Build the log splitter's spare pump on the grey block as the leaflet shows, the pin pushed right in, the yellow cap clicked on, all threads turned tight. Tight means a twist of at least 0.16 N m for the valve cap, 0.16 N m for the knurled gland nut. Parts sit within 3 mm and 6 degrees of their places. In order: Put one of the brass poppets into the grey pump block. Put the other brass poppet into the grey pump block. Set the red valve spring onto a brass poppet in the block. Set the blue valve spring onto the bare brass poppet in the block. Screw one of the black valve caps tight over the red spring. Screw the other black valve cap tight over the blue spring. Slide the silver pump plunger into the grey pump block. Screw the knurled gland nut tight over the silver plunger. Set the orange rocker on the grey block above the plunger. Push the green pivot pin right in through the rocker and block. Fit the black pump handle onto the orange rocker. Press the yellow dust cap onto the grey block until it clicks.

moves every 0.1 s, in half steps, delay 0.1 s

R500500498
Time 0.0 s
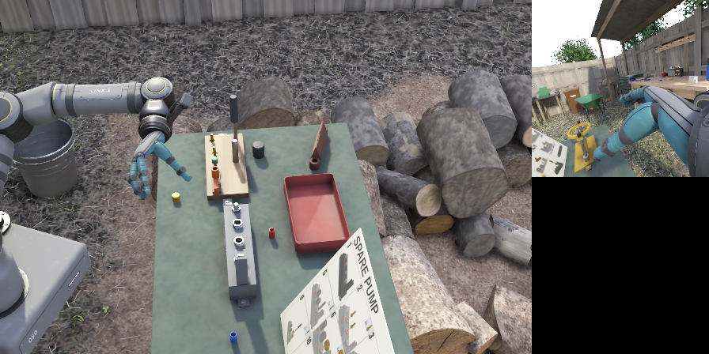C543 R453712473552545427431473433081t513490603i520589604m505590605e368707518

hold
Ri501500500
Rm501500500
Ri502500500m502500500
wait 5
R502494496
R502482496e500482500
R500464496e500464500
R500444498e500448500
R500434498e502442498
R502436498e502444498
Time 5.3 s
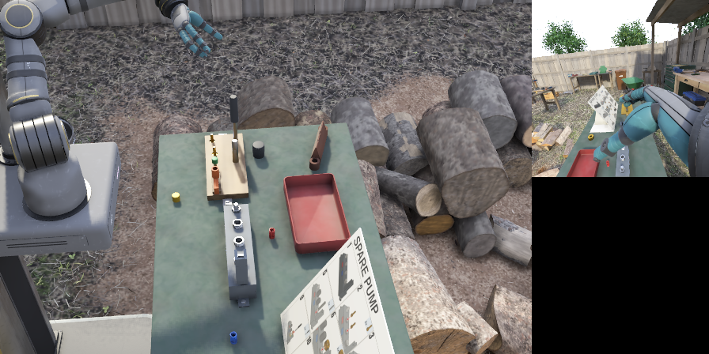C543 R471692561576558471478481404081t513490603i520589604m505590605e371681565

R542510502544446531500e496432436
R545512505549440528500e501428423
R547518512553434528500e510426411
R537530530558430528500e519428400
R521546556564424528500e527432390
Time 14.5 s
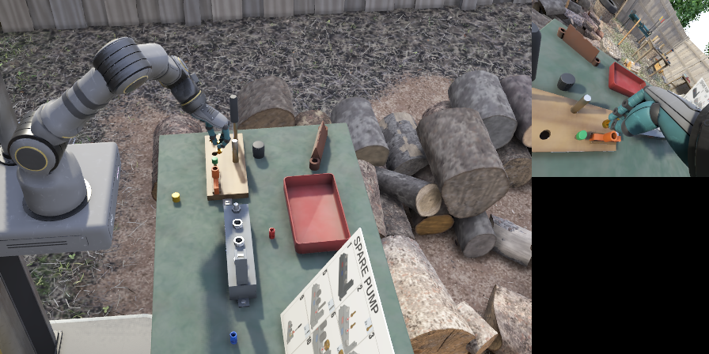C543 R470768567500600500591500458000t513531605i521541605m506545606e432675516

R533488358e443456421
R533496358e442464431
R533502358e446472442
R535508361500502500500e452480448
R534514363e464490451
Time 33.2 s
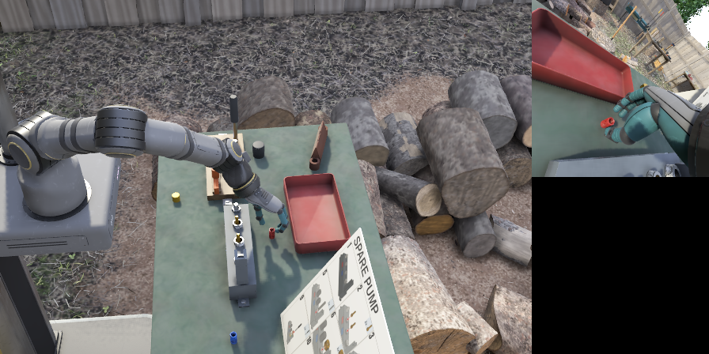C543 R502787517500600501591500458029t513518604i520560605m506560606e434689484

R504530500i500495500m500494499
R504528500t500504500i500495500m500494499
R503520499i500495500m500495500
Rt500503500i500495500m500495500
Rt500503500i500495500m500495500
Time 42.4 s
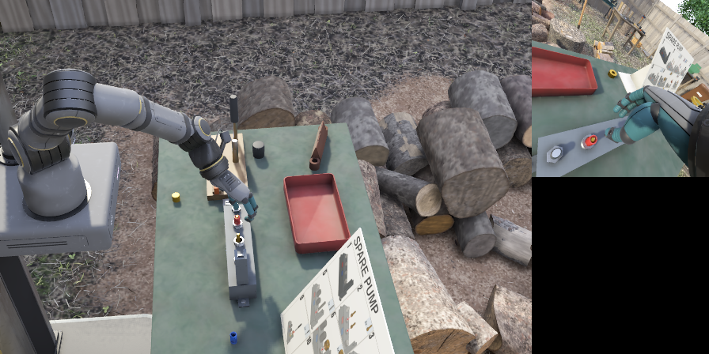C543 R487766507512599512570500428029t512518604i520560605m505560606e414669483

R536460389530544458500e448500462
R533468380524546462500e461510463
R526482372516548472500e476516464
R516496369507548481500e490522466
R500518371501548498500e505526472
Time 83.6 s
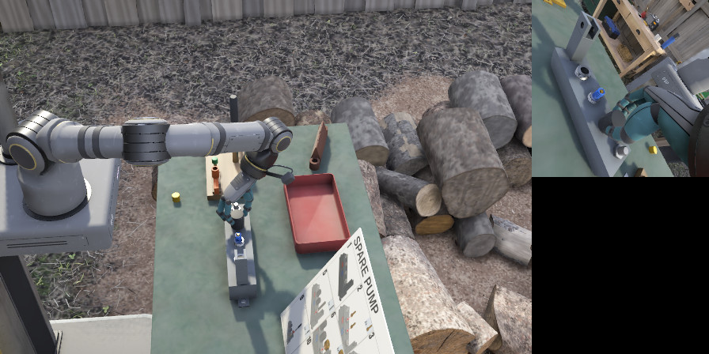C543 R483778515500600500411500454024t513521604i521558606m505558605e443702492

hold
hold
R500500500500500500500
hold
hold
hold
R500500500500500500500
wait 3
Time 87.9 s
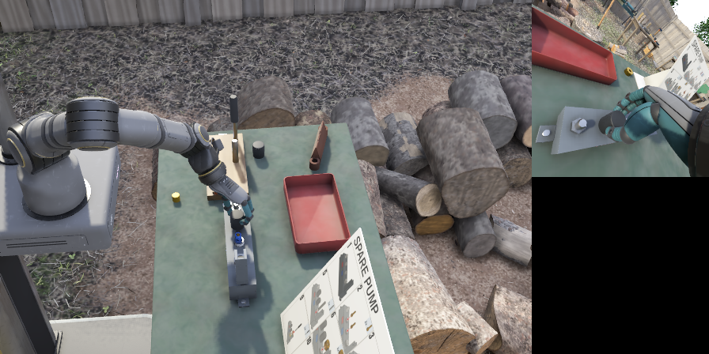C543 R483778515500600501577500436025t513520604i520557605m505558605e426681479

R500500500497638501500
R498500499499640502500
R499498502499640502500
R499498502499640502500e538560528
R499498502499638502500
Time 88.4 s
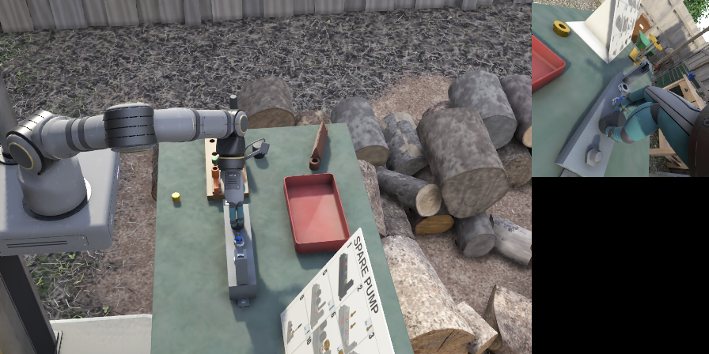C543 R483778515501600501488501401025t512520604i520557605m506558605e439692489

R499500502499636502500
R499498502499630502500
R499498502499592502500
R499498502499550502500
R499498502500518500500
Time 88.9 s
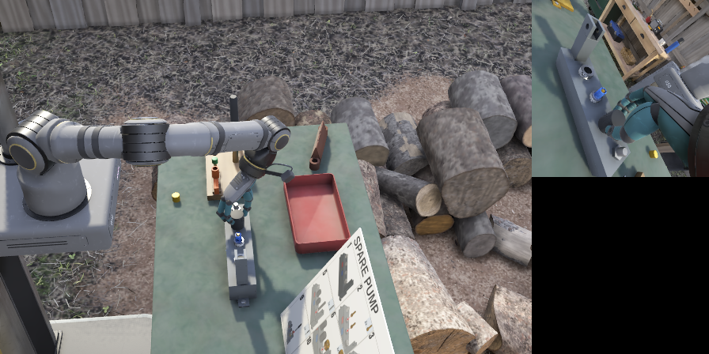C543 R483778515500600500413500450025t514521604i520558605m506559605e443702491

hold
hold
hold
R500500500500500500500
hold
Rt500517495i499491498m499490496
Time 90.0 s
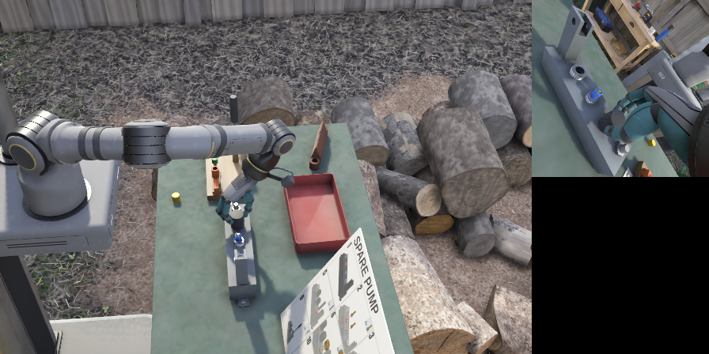C543 R483778515499600500410499457027t515520604i520559605m506559605e443703491

R500500500501394498500t499498500i500502500m500502500
R500500500501368498500
R501498498500360500500
R501498498500358500500e469446477
R501498498500358500500
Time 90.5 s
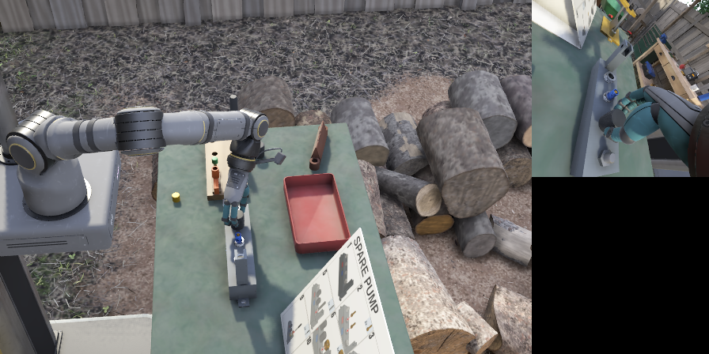C543 R483778515500600500466500406031t514518604i520562605m505562605e441696492

R499500497500358500500
R498500499500360500500t500499500i500499500e441442453
R498500499500360500500t499499500
R500498500503360499500
R500498500503360499500e418456441
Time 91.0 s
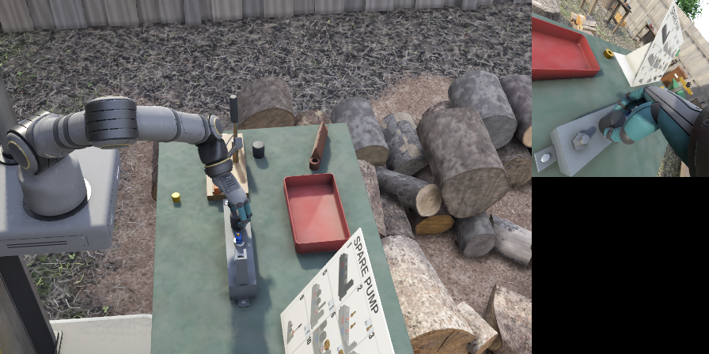C543 R483778515500600500562500422032t514517605i520561605m505562605e431684484

R498498499501376498500
R496498499500418500500
R498498499500458500500
Ri500501500
R503500499
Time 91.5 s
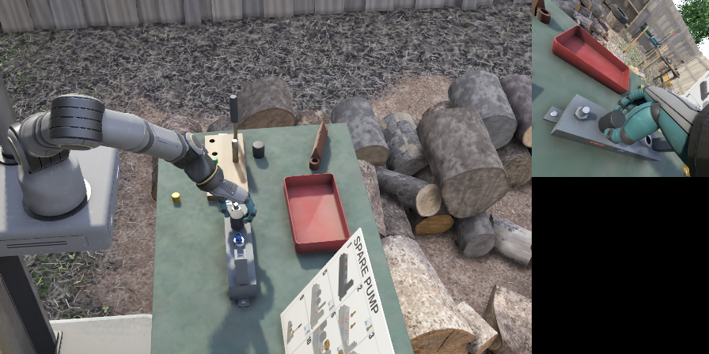C543 R482778515500600500597500477032t513517605i520561605m505562605e419677476

hold
Rt500502500i500499500m500498500
R503500499500502500500t500505500i500495500m500495500
R503500499500504500500m500495500
Rt499500500i500495500m500498500
R500500500500506500500t500506499i499499500m500498499
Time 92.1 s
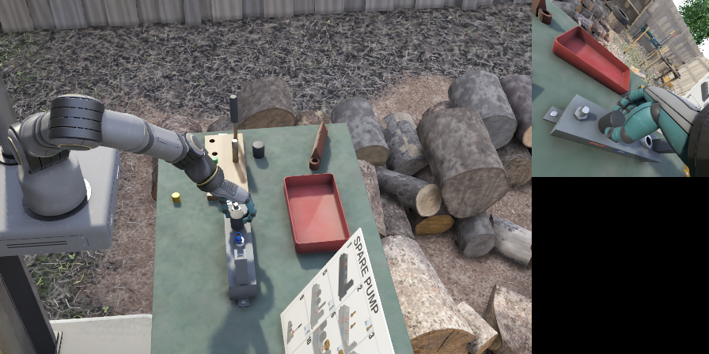C543 R483778515500600500597500477028t513519605i520558605m505559606e419677476

R500500500500510500500t501514497i499497499m500494498
R500500500500516500500t502521494i499494498m499491497
R501500498500548500500i499493498e528514511
R503500499500586500500t502520494i499492498m500490496
R503500499500618500500
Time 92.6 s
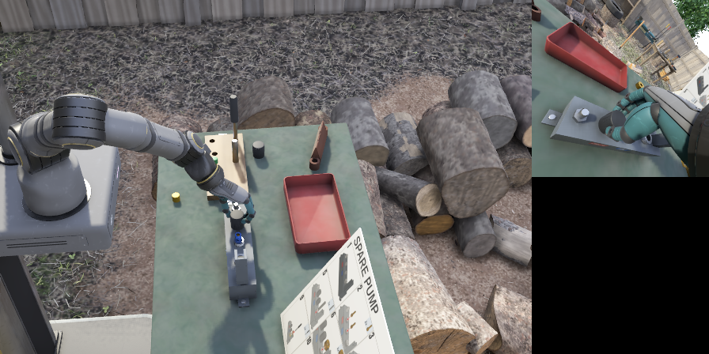C543 R482778515500600500594500466025t513521604i520557605m505558605e420678477

R500500500499632502500i499492498e574546551
R500500500497638501500
R500500500497640501500
R499498502497640501500e557560545
R499498502499638502500
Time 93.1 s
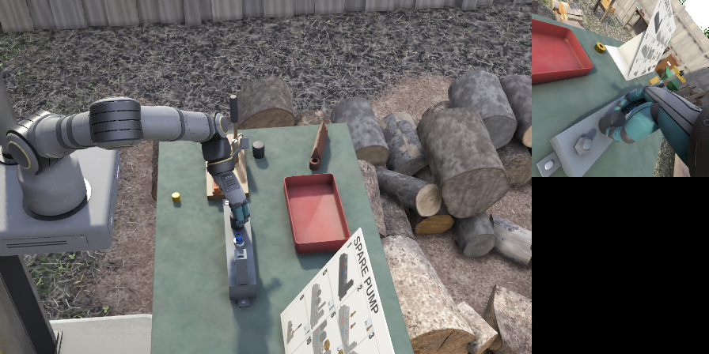C543 R483778515501600501532500405024t512520604i520556605m506558605e434686486

R499500502499638502500
R499498502499638502500
R499498502499640502500t504519495m499489497
R499498502499636502500e516552498
R499498502499602502500
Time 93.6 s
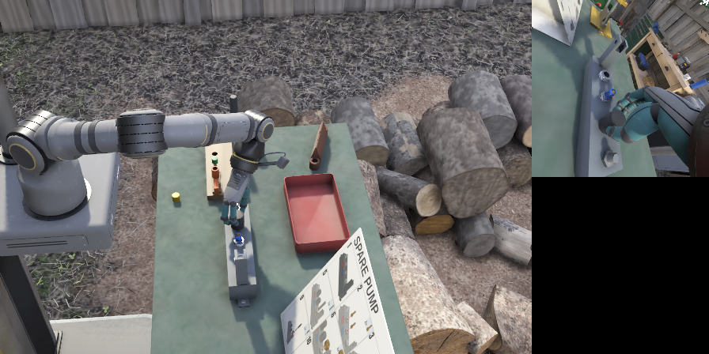C543 R483778515501600500446500416024t512521604i521557605m506559605e442698492

R499498502499558502500
R499498502500522500500
hold
hold
hold
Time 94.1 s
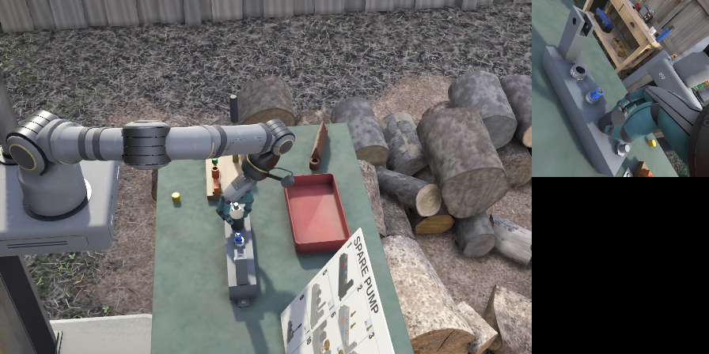C543 R483778515500600500409500458024t515521605i521558605m505558606e443703491

R500500500500496500500t500511497i499494499m500494498
R500500500500486500500t500502500i500499500m500499500
R500500500501448498500t500499500i500501500m500501500
R500500500501406498500t500499500i500501500m500501500
R500500500501374498500t499498500i500502500m500502500
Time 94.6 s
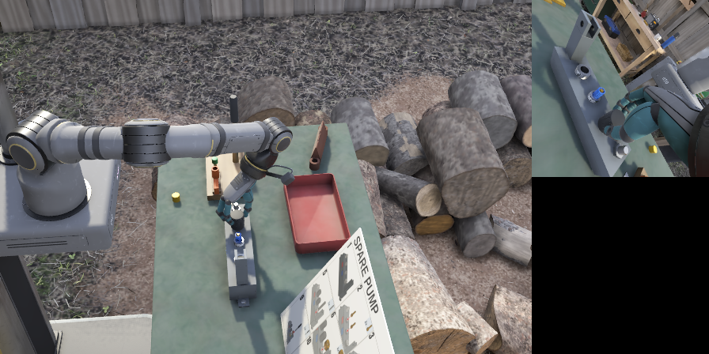C543 R483778515500600500417500445028t515520605i521560606m505560606e443702491

R500500500500362500500t499498500i500502500m500502500
R500500500500360500500t499497500i500503500m500503500e473446482
R501498498500360500500t500498500i500501500
R501498498500358500500t499498500
R498498499500358500500t499499500i499499500m500500499e444442456
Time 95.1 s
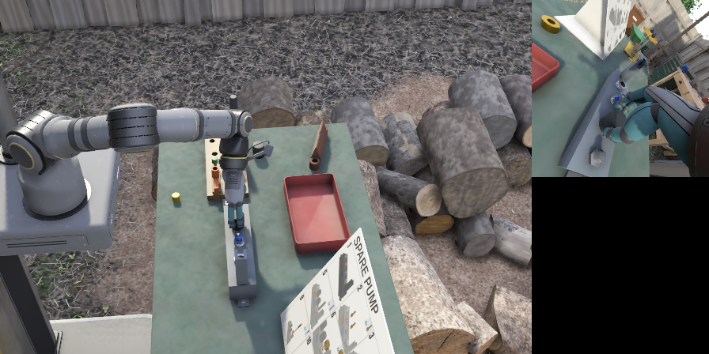C543 R483778515500600500500500400034t514517605i521563606m505563606e439692490

R498500499500358500500
R498500499500360500500t499500500m500499500e428452443
R500498500501360498500
R498498499503368499500
R498498499502404501500e442476462
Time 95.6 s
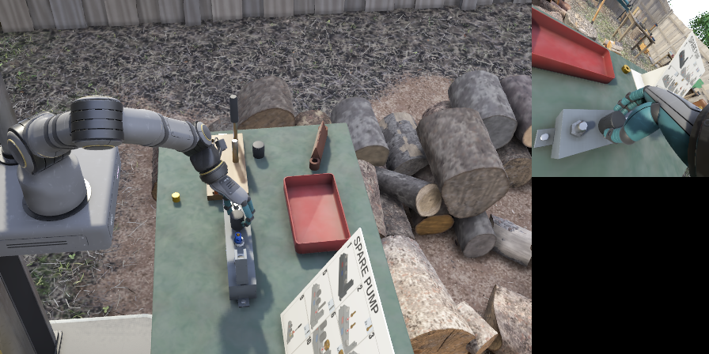C543 R483778515500600500585500447034t513516605i520562606m505562606e426681480

R498500499500448500500
R500500500
hold
hold
hold
Rt500506500i500494500m500494500
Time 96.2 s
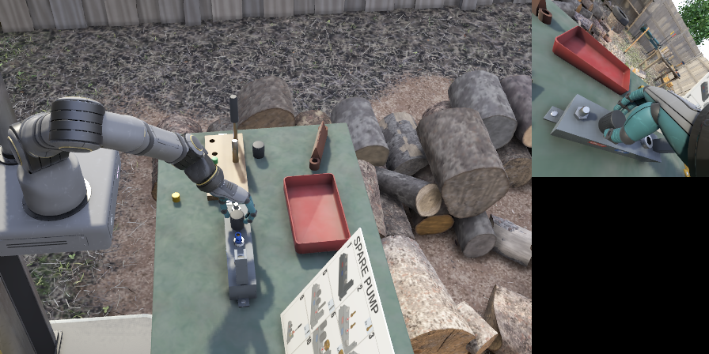C543 R482778515500600500597500477033t513516605i520562606m505562606e419678475

R503500499502502501500
R503500499500504500500t500506500m500494500
R503500499500506500500t500505499i499498499m500498499
R500500500500510500500t501513496i499495498m500496497
R500500500500520500500t502519494i499492497m500493496
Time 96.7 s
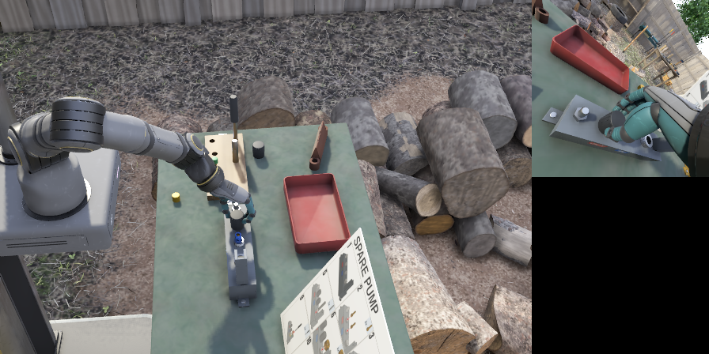C543 R483778515500600500597500475027t513519605i520558606m505558606e419678475

R501500498500556500500t502519494i499491498m500492497
R503498499500594500500t502519495e555524535
R503498499499622502500
R500498500499634502500e574548551
R500498500497638501500
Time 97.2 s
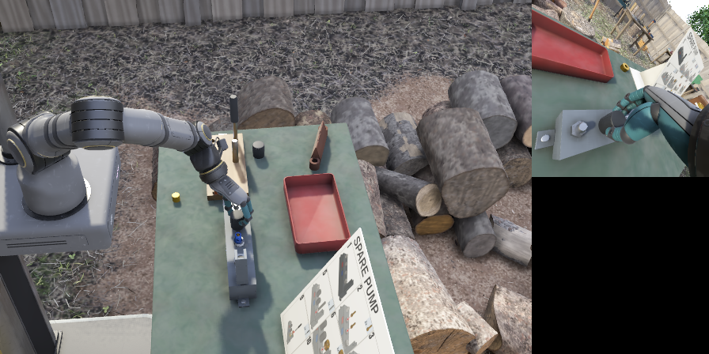C543 R483778515500600501571501429025t512520604i520557605m505557605e426681480

R497498501497640501500
R497498501497640501500e556560544
R499498502499640502500
R499498502499638502500t504519494
R499498502499638502500
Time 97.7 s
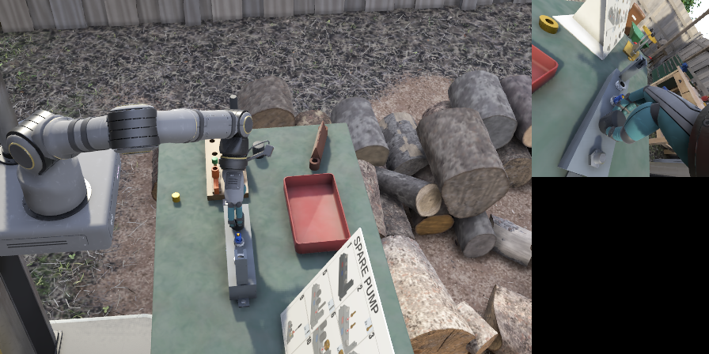C543 R483778515501600500478501402025t512521604i521557605m505558605e439692489

R499498502499638502500
R499498502499630502500
R499498502499594502500t502517495i498489497m499491497e507536492
hold
hold
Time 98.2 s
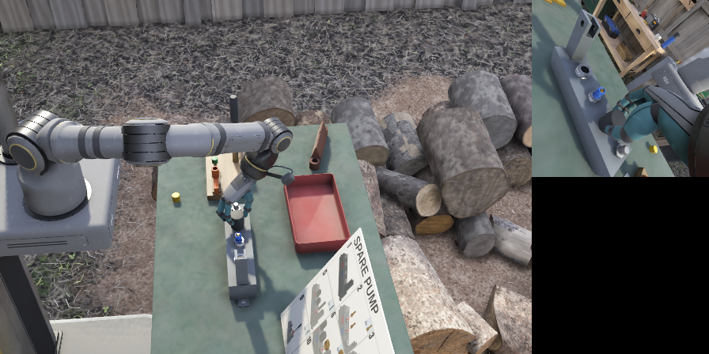C543 R483778515500600500411500454025t515521604i521558606m505558605e443702492

hold
hold
R500498500501496498500t500513497i499492498m500494498
R500498500501486498500t500504499i499497499m500498499
R500498500501448498500t500499500i500501500m500501500
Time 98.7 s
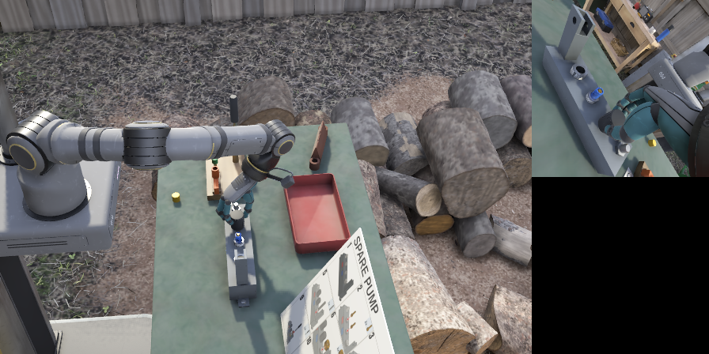C543 R483778515500600500410500457025t515521604i521558606m504558605e443703491

R500500500501406498500t500499500i500501500m500501500
R500500500500374500500t499498500i500502500m500502500
R500500500500362500500t499498500i500502500m500502500
R501498498500358500500t499497500i500503500m500503500e471444482
R500498500500358500500t500498500i500502500
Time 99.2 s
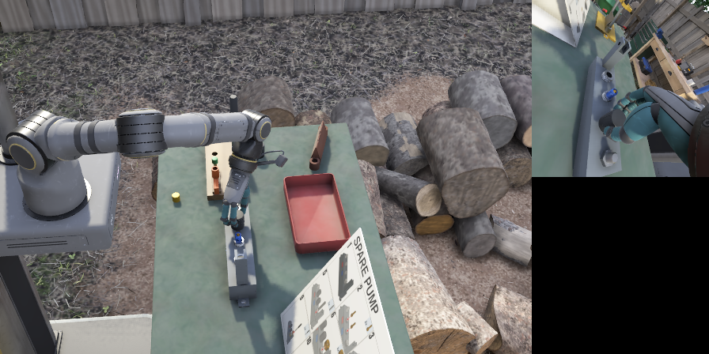C543 R483778515500600500460500408031t515518604i521562606m504561605e442697492

R498498499500358500500m500501500
R498500499500360500500t499499500e445444454
R498500499500360500500i500499500m501499500
R501500498502360501500t498500500
R500498500503360499500i499499500e420454442
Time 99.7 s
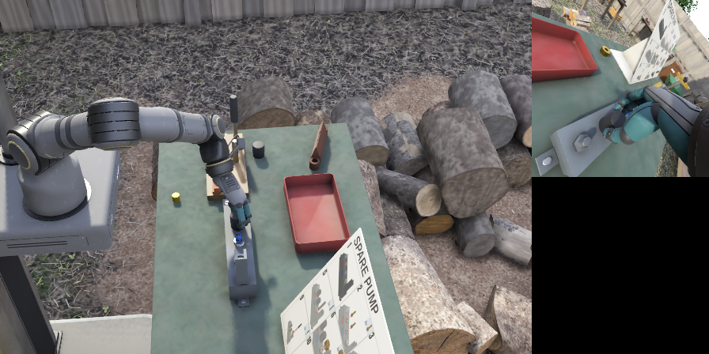C543 R483778515500600500557500418034t514517604i521563606m505562606e432685484

R498498499501366498500t499500500
R496498499501404498500
R498498499500448500500
hold
hold
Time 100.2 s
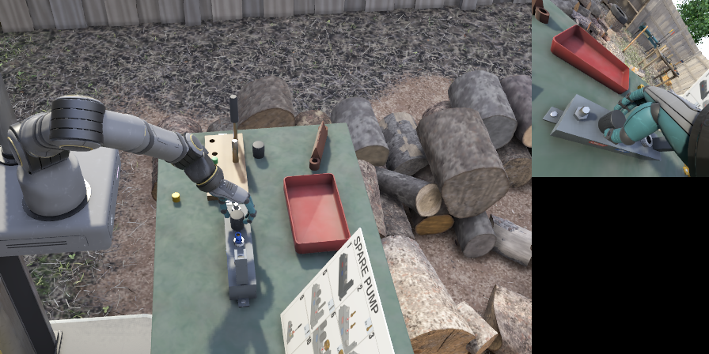C543 R482778515500600500597500477033t513516604i520562606m505562605e419678476

hold
hold
Rt500505500i500494500m500495500
R501500498500502500500
R501500498500504500500i500494500m500494500e502506494
R501500498500506500500i500498499m500498499
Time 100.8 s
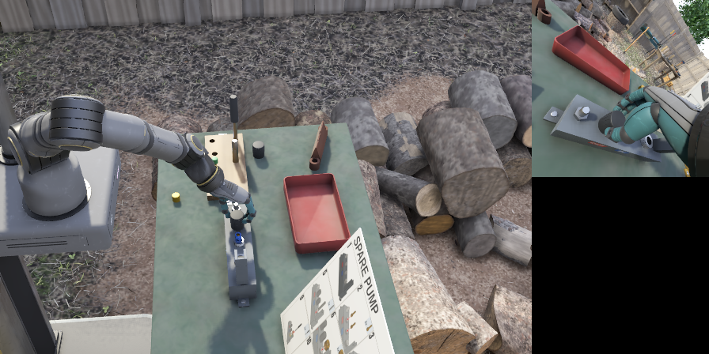C543 R482778515500600500597500477028t513518605i520558606m505559606e419677476

R500500500500510500500t500511497i500494498m500495497
R500500500500520500500t501519494i499491497m500492496
R500500500500556500500t501521494i499490498m500491497
R501500498500594500500t502520494i498490497m499490497e555526535
R501500498500622500500
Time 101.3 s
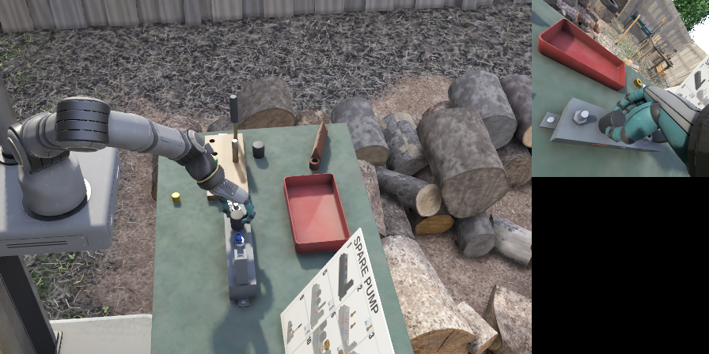C543 R483778515500600500591500458025t512520604i520557605m506558605e421679476

R500500500499634502500
R498500499497636501500e572554553
R497500501497638503500
R497500501497638503500
R497498501499638502500
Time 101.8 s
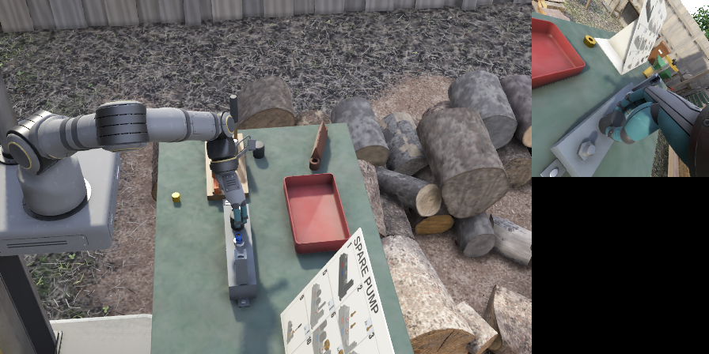C543 R483778515500600500518500402024t513520604i520556605m505557605e435688486

R499498502499636502500e535558525
R499498502499636502500
R499498504499638502500
R499498504500632500500t507519495m500488496
R499498504500594500500
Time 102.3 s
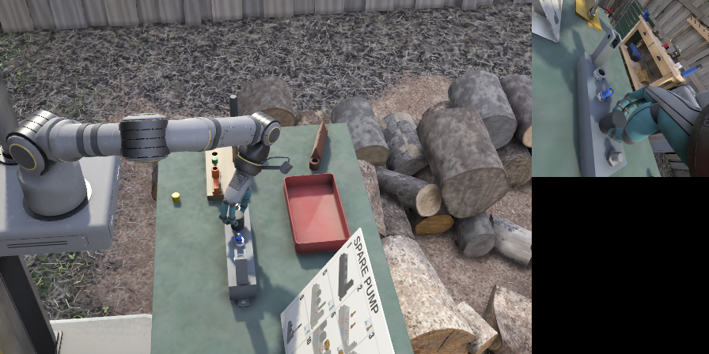C543 R483778515500600500428500431023t507522603i521556605m505559606e443699492

R499498504500552500500t511518495
hold
Rt513518495i497489497
hold
Rt514518495i497488497m499490496
R503498499t507509498i498494499m500495498
R503496499t499500500i500499500m501500500
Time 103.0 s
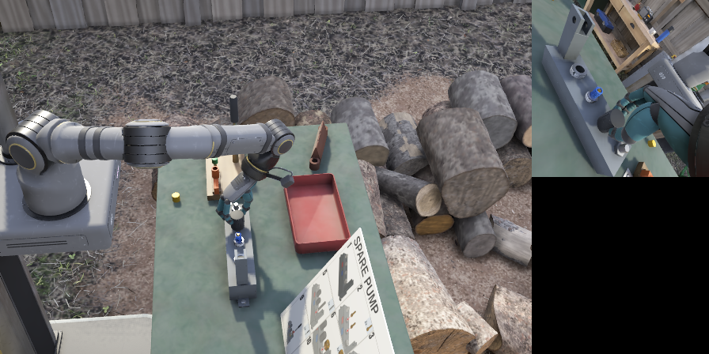C543 R482778515499600500410499457023t508522604i521558605m505557605e443703491

R503486499t499499500i500501500m500501500
R503466499t500498500m500501500
R501450507499494497500t501498500i500501500m500502500
R504440521491482494500t501497500i500502500m500502500
R505444536485468490500t502492500i499507499m500508499e496452542
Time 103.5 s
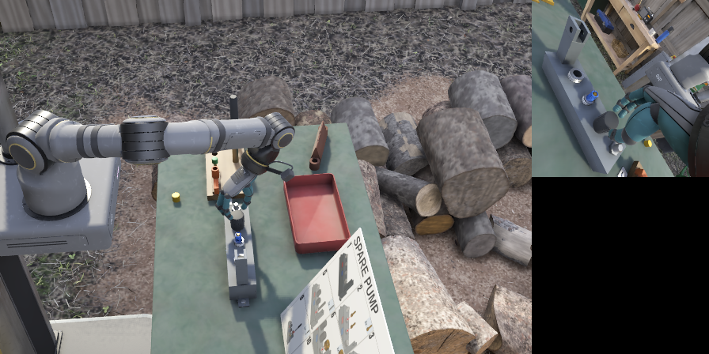C543 R483773516500600499410500456028t507520604i521560606m506560606e443701491

R505452547478454485500t503489501i499510500m500510500
R503460551475446481500t504491501i499507500m500508500
R501468550474440479500
R502472548476440475500t502498500
R502476548480438475500
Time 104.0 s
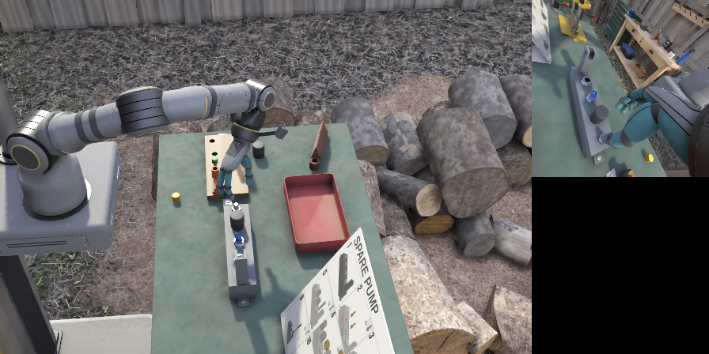C543 R484764525515598486431500428048t511509605i520569606m506570606e442691501

R502478548483438474500
R502480548487438473500t501500500
R504480549489438474500
R503482551491436475500
R505484552494434476500
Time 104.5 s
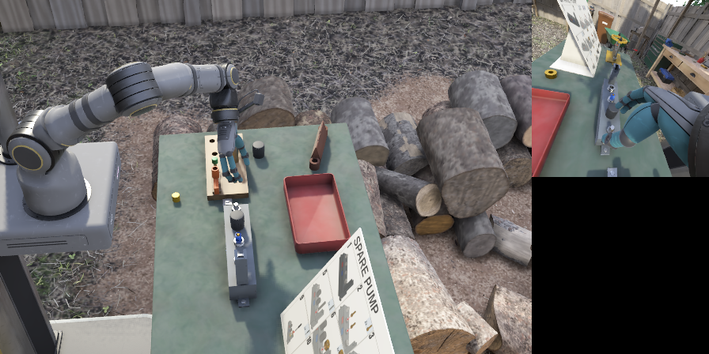C543 R485759536540591487469500405049t512509605i520570606m506570606e438683507

R505488552498434478500e478470502
R507490552499434480500e478474495
R507492552502434484500e480476492
R509496553503432486500e479478487
R509498553504432489500
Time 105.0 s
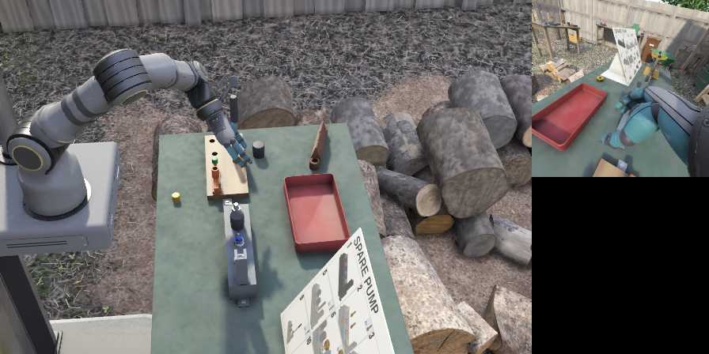C543 R487757548554584509516500401049t513509605i520570606m506570606e433676508

R511502554503430493500
R512504555501430496500
R512508555499430502500
R512510555499430504500
R512514555495432507500e503506477
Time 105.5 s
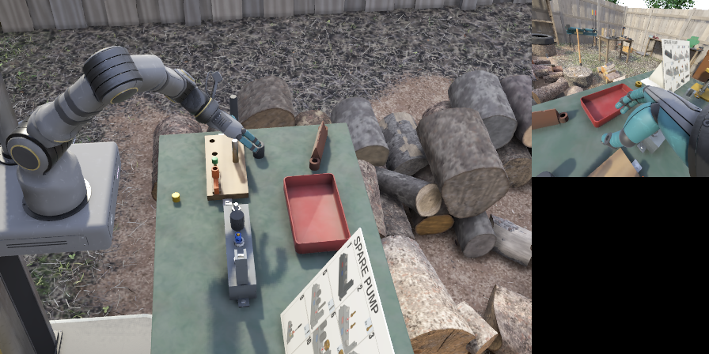C543 R489757560545582535562500421049t513509605i520570606m506570606e430673505

R513516553493432508500e508512480
R515518554488432508500e512516486
R515520554485432509500e513518494
R513524553482434508500e516520502
R514526551480434507500
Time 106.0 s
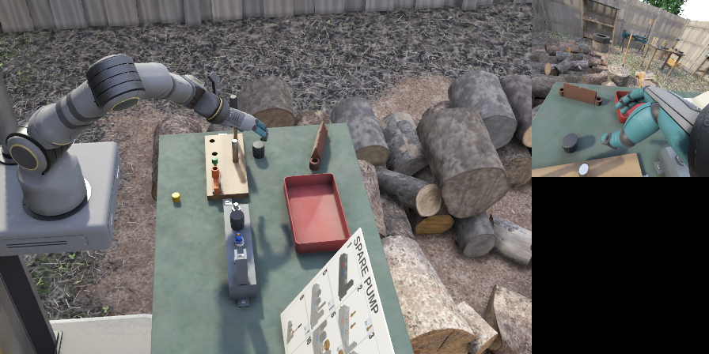C543 R491762572520587544592500460049t513509605i520570606m506570606e431675502

R513528548476436506500
R511530548473436504500
R509530547471436501500
R509532547470438499500
R508534544469438496500
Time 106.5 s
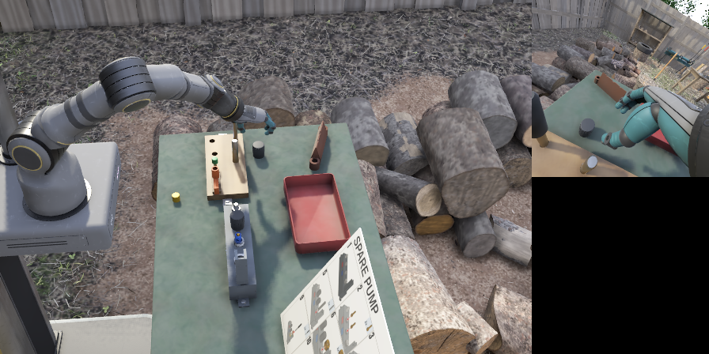C543 R493768582499595531600500505049t513509605i520570606m506570606e436679506

R507538542469438492500
R505544536468440489500
R504550534469442485500
R501554529475450488500
R501556520480462490500e521544523
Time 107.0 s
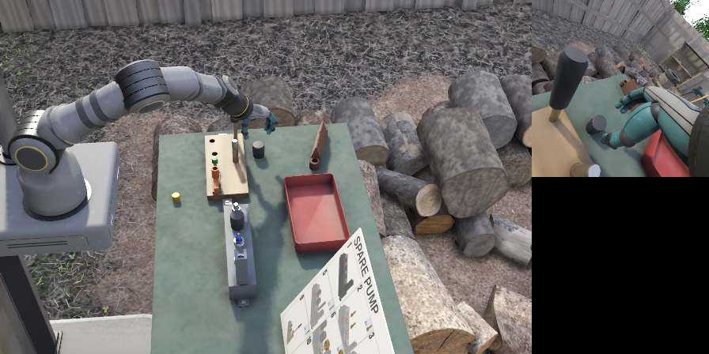C543 R494777590497600507589500546049t513509605i520570606m506570606e440686514

R500546511490478494500
R501530503495490496500
R500512500499496497500
hold
hold
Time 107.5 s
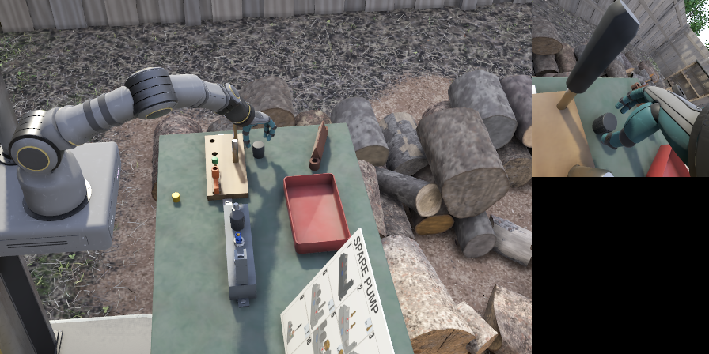C543 R494785592500600500582500558049t513509605i520570606m506570606e443693518

hold
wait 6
R500510500t500506500i500495500m500494500
R500522500t500511500i500489500m500488500
R499532502t500512500i500488500m500487500
R499532502t500505500i500497500m500498500
